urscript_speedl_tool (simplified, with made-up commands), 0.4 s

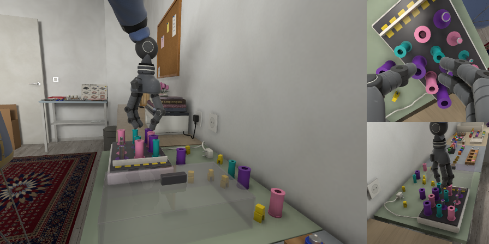R -136 143 701, -2 100 1, -93 -3 36, 38, tips 0 -31 176, 15 29 177, -15 30 178. Base. Camera 301, 1 18 98, 100 -4 0

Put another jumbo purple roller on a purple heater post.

speedl(in_tool([-0.087, -0.192, 0.036, 0.03, 0.02, -0.10]), a=5)
rq_move(189)
set_thumb([0.000, 0.000, 0.000])
set_index([0.000, 0.000, 0.003])
set_middle([0.000, 0.000, 0.000])
set_base([0.000, 0.000, 0.000])
